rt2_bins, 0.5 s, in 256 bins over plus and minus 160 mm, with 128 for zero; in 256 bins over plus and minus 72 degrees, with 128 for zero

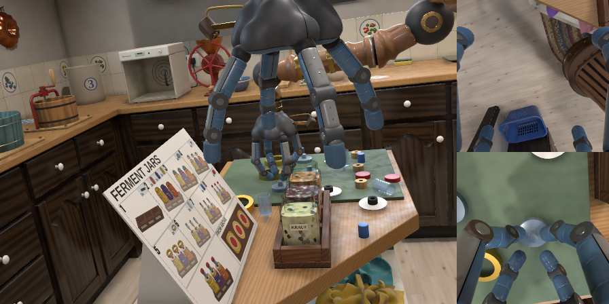R 526 -478 62, 0 0 -100, 100 8 0, 36, tips 0 -28 179, 27 0 179, 0 28 179, -28 0 179. L 711 191 345, 0 0 -100, 0 -100 0, 195, tips 0 110 179, 110 0 179, 0 -110 179, -110 0 179. Base. Camera 912 736 491, -19 -94 -26, -96 24 -14

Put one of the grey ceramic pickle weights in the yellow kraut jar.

0 127 129 114 128 128 128 231 128 134 128 122 128 128 128 124 128 134 128 128 128 128 128 128 128 128 0 128 128 128 128 128 128 128 128 128 128 128 128 128 128 128
